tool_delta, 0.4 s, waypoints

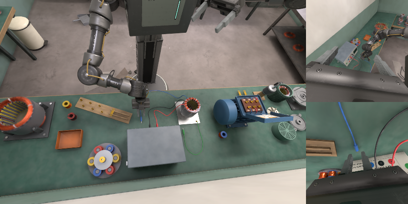R -2 887 300, 5 88 -48, 99 0 11, 26. L 222 321 469, -65 50 -57, -49 29 82, 110. Base. Camera 946, 8 91 41, 100 -9 0

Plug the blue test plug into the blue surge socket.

R509501542500499502500 L500500500 B500500500
